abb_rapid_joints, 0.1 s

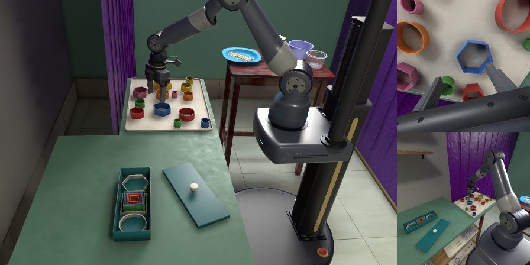R joints 23 49 74 2 56 -56, 551 -198 75, 4 2 -100, -52 85 -1, 80. Torso joints 486. Base. Camera 581 1075 754, -14 -82 -56, -99 13 6
MoveAbsJ [22.8,48.7,73.8,2.2,55.6,-55.6], vmax, fine, tool0;
g_MoveTo 79.9;
Set_torso [486.2];
Set_base [0.0,0.0,0.0];

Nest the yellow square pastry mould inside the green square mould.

MoveAbsJ [27.8,50.8,69.7,1.2,58.0,-63.0], vmax, fine, tool0;
Set_base [0.1,-0.2,0.0];
